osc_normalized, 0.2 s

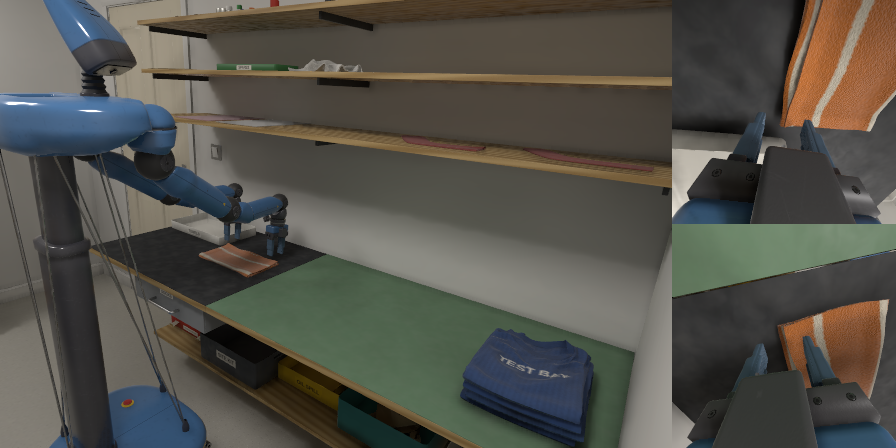R 664 -136 58, -11 0 -99, -99 1 11, 52. L 664 152 58, -11 0 -99, -99 1 11, 52. Base. Camera -627 -1416 758, 77 57 -30, 60 -80 4

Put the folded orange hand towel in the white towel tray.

[-0.028, 0.007, -0.054, -0.003, 0.013, 0.000, -0.12, -0.028, -0.008, -0.058, -0.003, 0.012, 0.000, -0.10, 0.000, 0.000, 0.000]
